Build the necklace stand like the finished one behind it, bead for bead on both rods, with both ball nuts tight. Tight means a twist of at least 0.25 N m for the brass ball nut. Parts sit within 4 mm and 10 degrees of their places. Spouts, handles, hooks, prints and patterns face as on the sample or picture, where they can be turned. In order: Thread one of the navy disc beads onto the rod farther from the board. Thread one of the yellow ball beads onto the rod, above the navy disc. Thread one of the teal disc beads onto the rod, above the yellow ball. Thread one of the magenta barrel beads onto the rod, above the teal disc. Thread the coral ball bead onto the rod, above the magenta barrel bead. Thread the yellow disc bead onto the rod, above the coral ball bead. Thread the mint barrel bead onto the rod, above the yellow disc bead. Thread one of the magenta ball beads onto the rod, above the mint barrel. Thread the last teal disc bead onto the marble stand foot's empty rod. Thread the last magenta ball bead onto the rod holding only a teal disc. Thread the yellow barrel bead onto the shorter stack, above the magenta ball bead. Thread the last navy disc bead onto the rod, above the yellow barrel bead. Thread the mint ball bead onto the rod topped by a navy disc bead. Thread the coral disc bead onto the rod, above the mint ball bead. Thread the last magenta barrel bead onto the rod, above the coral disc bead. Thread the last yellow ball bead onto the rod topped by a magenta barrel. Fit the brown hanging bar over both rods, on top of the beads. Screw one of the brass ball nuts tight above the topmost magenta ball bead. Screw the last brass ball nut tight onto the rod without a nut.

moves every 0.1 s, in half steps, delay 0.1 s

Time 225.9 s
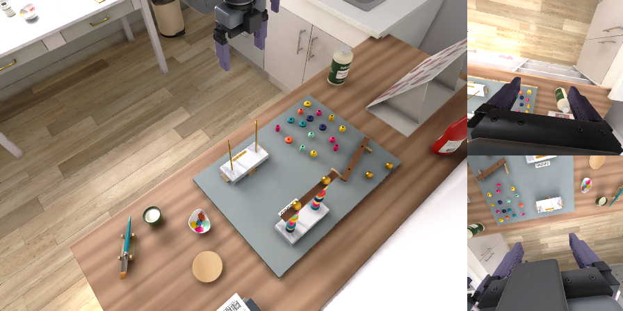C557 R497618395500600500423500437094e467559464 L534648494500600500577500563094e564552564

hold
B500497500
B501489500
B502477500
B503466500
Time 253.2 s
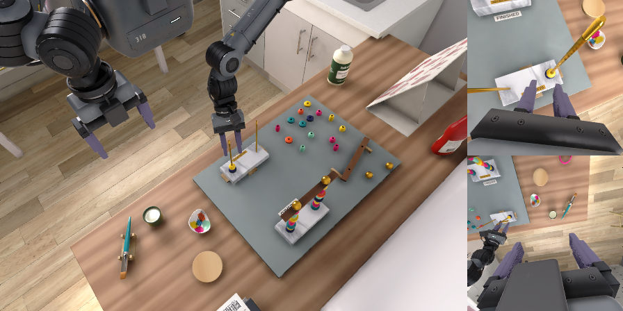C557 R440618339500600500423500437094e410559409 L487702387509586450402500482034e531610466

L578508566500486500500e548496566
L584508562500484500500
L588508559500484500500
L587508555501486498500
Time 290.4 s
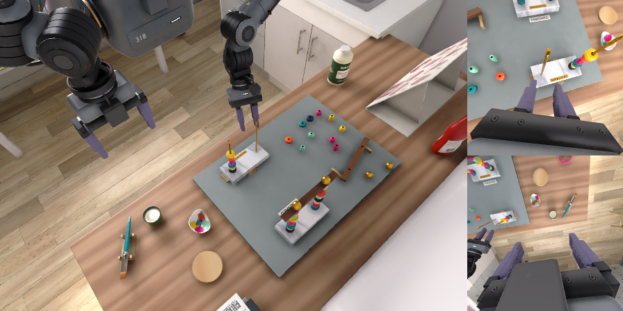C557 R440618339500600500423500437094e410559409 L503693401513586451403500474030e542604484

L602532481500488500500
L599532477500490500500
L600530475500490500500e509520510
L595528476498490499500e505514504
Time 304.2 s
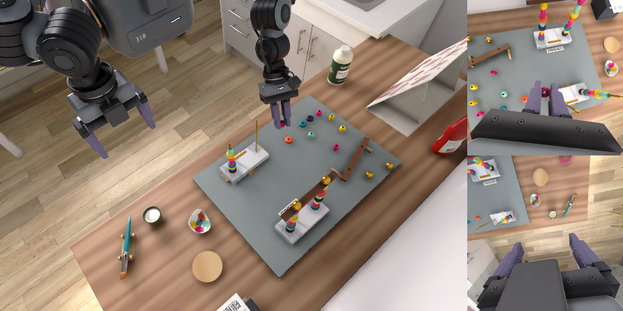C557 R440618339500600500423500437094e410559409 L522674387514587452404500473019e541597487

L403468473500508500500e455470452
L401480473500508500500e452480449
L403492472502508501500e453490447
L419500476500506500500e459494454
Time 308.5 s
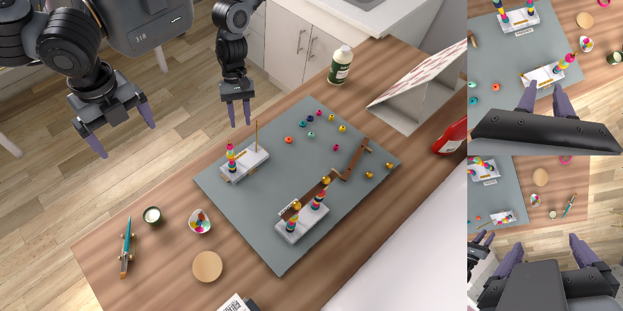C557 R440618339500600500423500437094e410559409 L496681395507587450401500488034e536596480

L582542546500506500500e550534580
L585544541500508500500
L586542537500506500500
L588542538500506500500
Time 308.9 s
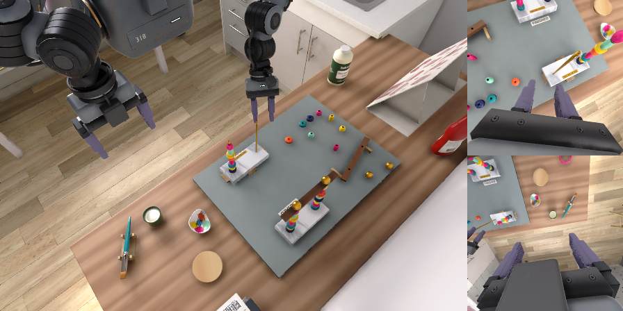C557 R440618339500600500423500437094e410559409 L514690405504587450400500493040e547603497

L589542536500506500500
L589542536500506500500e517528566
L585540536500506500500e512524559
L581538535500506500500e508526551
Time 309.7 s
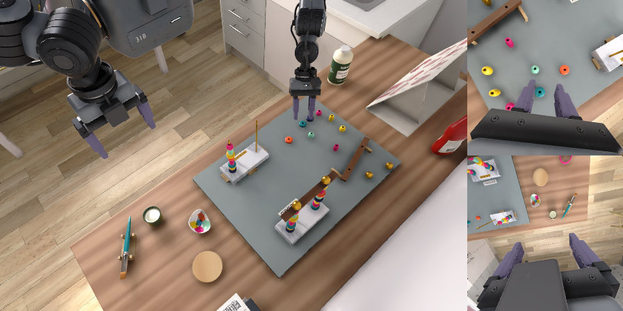C557 R440618339500600500423500437094e410559409 L547706419500587450400500501040e554616522

L504512502
L500510500
L498506499
L500502500
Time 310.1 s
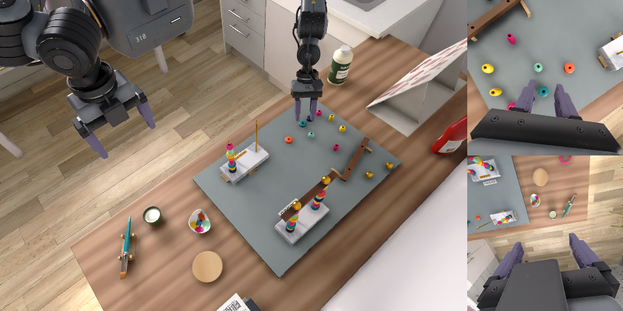C557 R440618339500600500423500437094e410559409 L548709420500587450400500501040e554617523

hold
hold
L500502500500502500500
L500506500
L501516498
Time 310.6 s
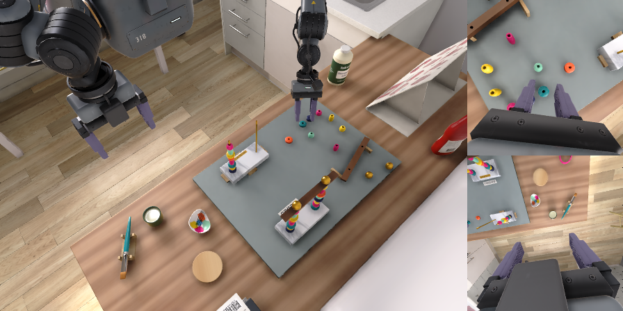C557 R440618339500600500423500437094e410559409 L548709420499587450400500502040e555618523

L501526498
L500530500
L499528502500500500483
L500520500
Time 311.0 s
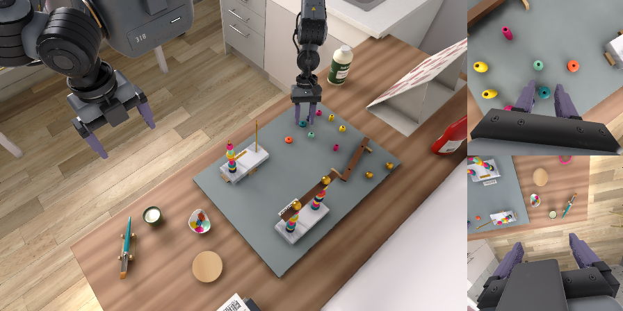C557 R440618339500600500423500437094e410559409 L548715420499587450400500502040e555620521

L500510500
hold
hold
hold
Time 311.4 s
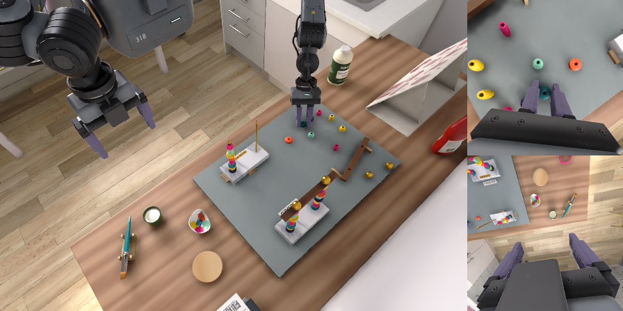C557 R440618339500600500423500437094e410559409 L548717420499587450400500502025e555621521

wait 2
L500496500
L500488500
L500468500
L495446496
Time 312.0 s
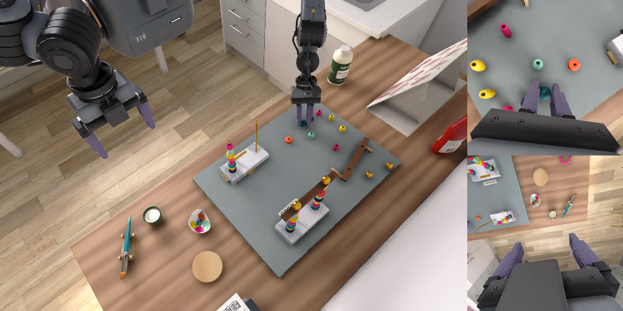C557 R440618339500600500423500437094e410559409 L548715420499587450400500502025e555621521

L478428484500498500500
L459420474500494500500
L444420467500492500500
L438424462500492500500
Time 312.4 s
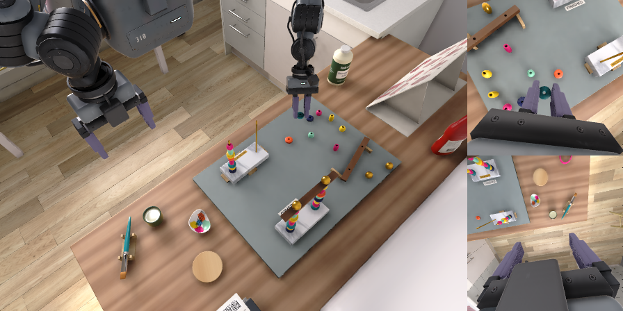C557 R440618339500600500423500437094e410559409 L542699416501587450400500499025e554615521

L433426458500492500500
L433426458500492500500
L432428460500494500500
L432428460502494501500e471446440
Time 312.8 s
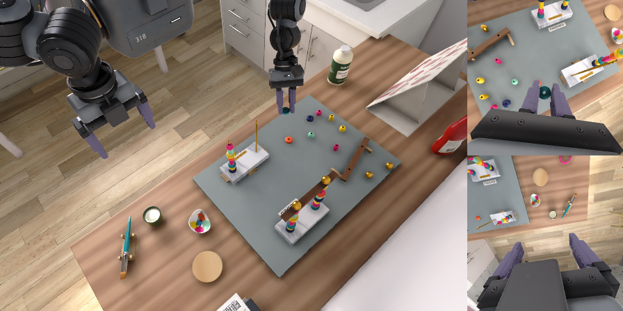C557 R440618339500600500423500437094e410559409 L527682407504586450400500493025e551606511

L429432457502492501500e466444437
L430442455500492500500e462454436
L436464462500494500500e463468439
L446482468500494500500
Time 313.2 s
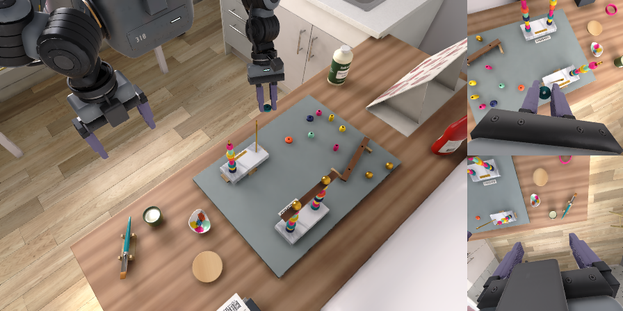C557 R440618339500600500423500437094e410559409 L512668398507587451401500487025e544595497

L464494478
L483504488500498500500
L495506496
L498506499
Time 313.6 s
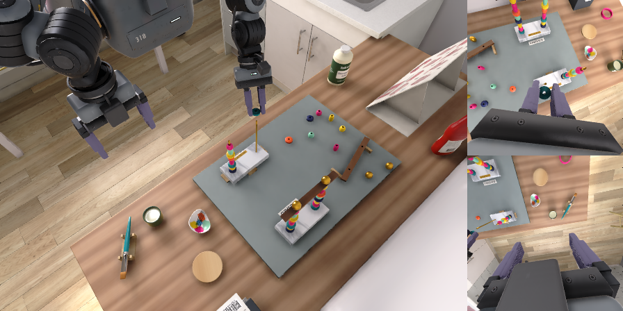C557 R440618339500600500423500437094e410559409 L505668394508587451401500484025e539592489

hold
L500504500
hold
hold
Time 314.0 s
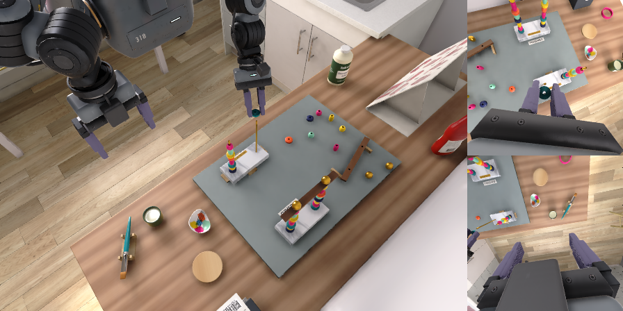C557 R440618339500600500423500437094e410559409 L505669394508587451401500484025e539593488

hold
L501500492
L503500484
L502502479
L503504482
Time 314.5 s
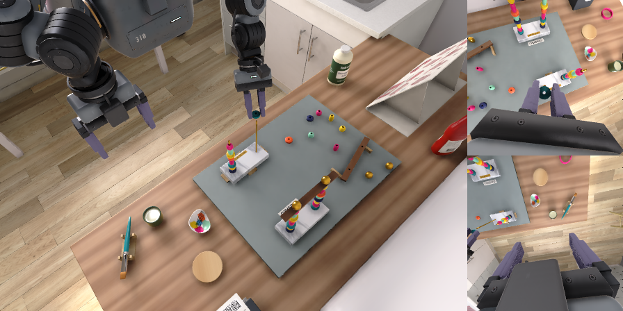C557 R440618339500600500423500437094e410559409 L505669392508587451401500484025e539593487

L503506488
L501506494
L501510498
L500514500
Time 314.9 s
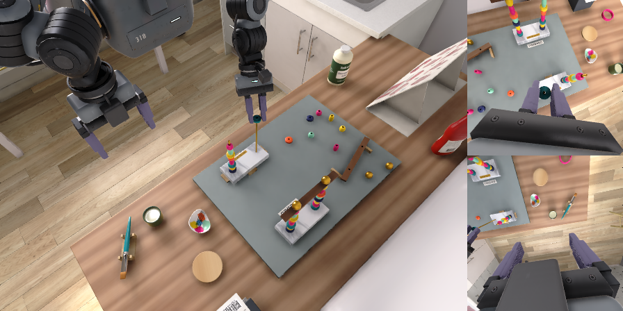C557 R440618339500600500423500437094e410559409 L506670389508587451401500484025e538594485

hold
hold
L500500500
hold
L500504500
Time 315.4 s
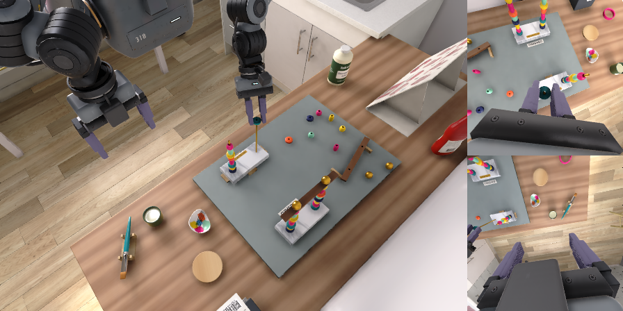C557 R440618339500600500423500437094e410559409 L506672389508587451401500484025e538595484

L500520500
L500544500
L500572500
L500594500e505546478
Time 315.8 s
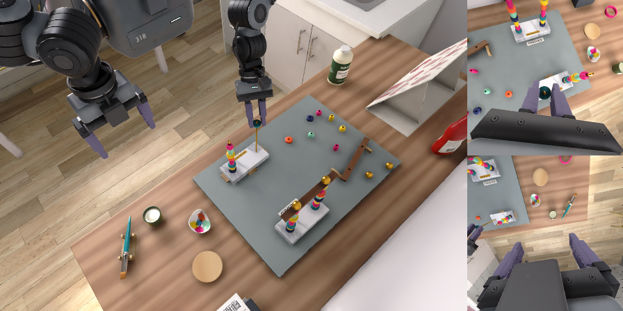C557 R440618339500600500423500437094e410559409 L506676389508587451401500484025e539597483

L500606500e505552478
L500604500e506556481
L500588500e504550485
L500566500500500500515
